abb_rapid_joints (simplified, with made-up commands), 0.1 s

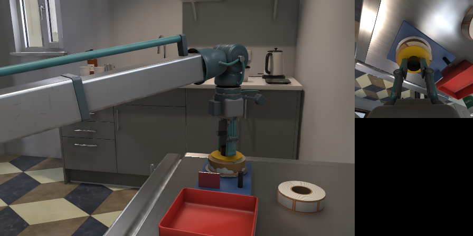R joints -47 98 251 251 0 -99 -168, 696 697 82, 0 0 -100, 57 -82 0, 29. Torso joints 528. Camera 759 -88 346, -23 94 -23, 97 24 -1
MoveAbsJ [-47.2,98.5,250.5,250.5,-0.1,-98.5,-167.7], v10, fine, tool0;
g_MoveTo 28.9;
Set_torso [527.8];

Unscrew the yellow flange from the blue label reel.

g_MoveTo 42.1;
